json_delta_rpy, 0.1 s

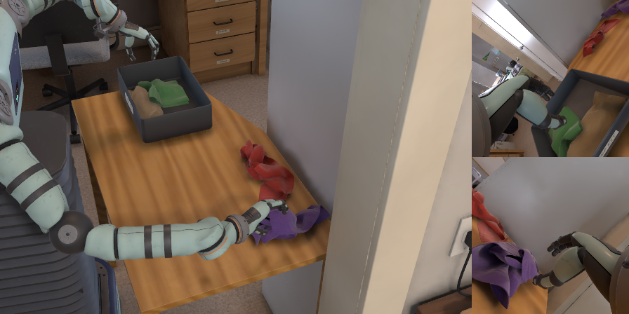R 655 -375 880, 59 28 -76, 69 32 65, 53, tips 12 6 104, 18 72 105, 3 72 105. L 415 228 1013, 9 0 -100, -99 9 -9, 44, tips 13 -11 104, 18 -68 106, 3 -68 106. Base. Camera 367 -1332 1877, 16 76 -63, 98 -20 0

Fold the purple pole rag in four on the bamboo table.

{"right": {"position": {"x": 2.3, "y": 4.1, "z": -5.4}, "rotation": {"roll": 0.0, "pitch": -1.1, "yaw": 0.0}, "grip": 0.68}}
